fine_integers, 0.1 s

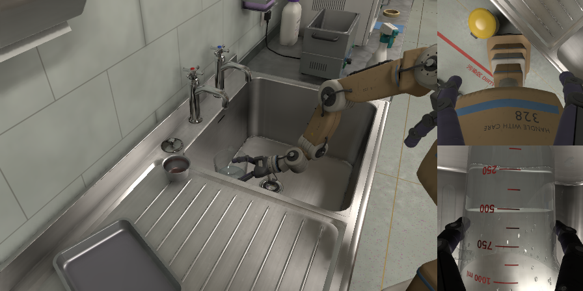R 369 -639 714, 76 -49 -43, 55 84 0, 108, tips 0 -62 147, 0 63 148. L 283 -26 1236, 0 0 -100, 0 -100 0, 126, tips 0 75 146, 0 -74 147. Camera 689 201 1560, -24 -74 -63, -95 31 -1
36867,-63891,71381,5780,19470,-3664,10848,0,-6184,14679,0,6324,14803,28336,-2587,123650,-31386,11,28,12610,0,7456,14602,0,-7407,14654

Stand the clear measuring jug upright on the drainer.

36894,-63913,72757,5771,19464,-3666,9353,0,-2677,14642,0,1625,14924,28296,-2492,123664,-31402,11,10,12610,0,7456,14602,0,-7407,14654
